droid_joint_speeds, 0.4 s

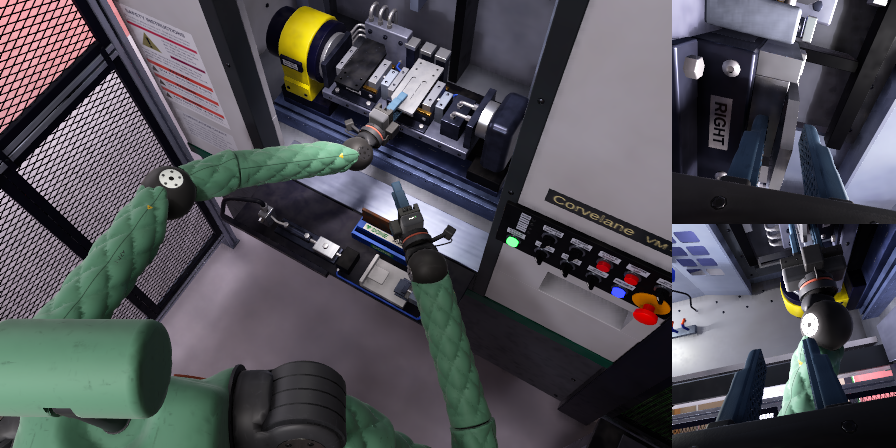R joints -21 35 16 131 46 -21 85, 627 -435 250, 97 25 0, 0 0 -100, 33. L joints 78 -15 -116 51 -33 -37 45, 947 -473 187, 77 -63 0, 0 0 100, 28. Torso joints 762. Base. Camera -94 -385 1468, 47 7 -88, -3 -100 -9

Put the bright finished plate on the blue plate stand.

[0.00, 0.00, 0.00, 0.00, 0.00, 0.00, 0.00, 0.70, 0.00, 0.00, 0.00, -0.01, 0.00, 0.01, 0.01, 1.00, 0.000, 0.000, 0.000, 0.000]
